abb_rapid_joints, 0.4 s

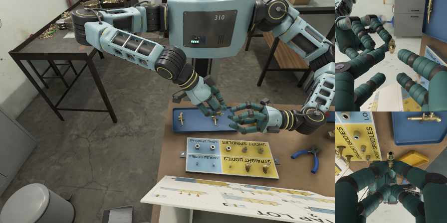R joints 107 39 -105 109 -59 44 59, 436 29 138, 1 66 -75, -100 1 0, 1, tips 18 -9 131, 19 9 131, -19 5 131, -19 -7 130. L joints 40 57 -56 98 -22 56 82, 453 82 114, -1 -100 0, 0 0 -100, 15, tips 19 16 131, 19 -16 131, -19 -16 131, -19 16 131. Torso joints 634. Base. Camera 845 -66 567, -67 -11 -74, -10 99 -6
T_ROB_R: MoveAbsJ [106.9,38.8,-105.0,109.5,-59.0,44.0,58.7], vmax, fine, tool0;
T_ROB_R: g_MoveTo 1.5;
T_ROB_R: Set_thumb [18.5,-8.8,130.6];
T_ROB_R: Set_index [18.6,8.8,131.1];
T_ROB_R: Set_middle [-18.6,5.3,130.6];
T_ROB_R: Set_ring [-18.6,-6.5,130.5];
T_ROB_L: MoveAbsJ [39.9,56.9,-56.2,98.2,-21.9,55.7,81.8], vmax, fine, tool0;
T_ROB_L: g_MoveTo 15.1;
T_ROB_L: Set_thumb [18.9,15.7,130.9];
T_ROB_L: Set_index [18.6,-15.6,131.1];
T_ROB_L: Set_middle [-18.6,-15.6,130.8];
T_ROB_L: Set_ring [-18.6,15.6,131.2];
Set_torso [634.2];
Set_base [0.0,0.0,0.0];

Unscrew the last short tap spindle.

T_ROB_R: g_MoveTo 0.1;
T_ROB_R: Set_thumb [18.5,-2.8,128.0];
T_ROB_R: Set_index [18.6,-1.4,127.1];
T_ROB_R: Set_middle [-18.6,-2.8,126.7];
T_ROB_R: Set_ring [-18.6,1.6,126.6];
T_ROB_L: MoveAbsJ [40.4,53.6,-57.1,98.2,-23.4,53.0,81.4], vmax, fine, tool0;
T_ROB_L: Set_thumb [19.0,16.1,131.0];
T_ROB_L: Set_index [18.6,-16.2,131.1];
Set_base [0.0,-0.1,0.0];
